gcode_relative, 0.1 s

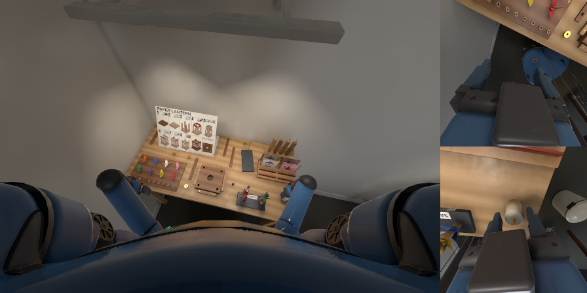R 317 -394 52, 0 0 -100, 8 -100 0, 54. L 292 396 216, 9 8 -99, 0 -100 -8, 94. Base. Camera 100 0 927, 54 0 -84, 0 -100 0

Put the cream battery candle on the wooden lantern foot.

T1 G91 G1 X0.0 Y0.0 Z-1.1
